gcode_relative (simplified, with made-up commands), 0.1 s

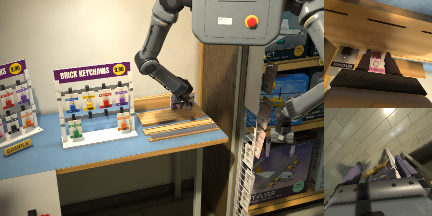R 50 -240 27, 0 0 -100, 0 100 0, 94. L 468 290 35, 53 28 -80, -46 89 0, 41. Base. Camera -1506 30 992, 89 16 -44, 17 -99 -1

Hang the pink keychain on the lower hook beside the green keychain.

T2 G91 G1 X2.7 Y1.1 Z-1.9
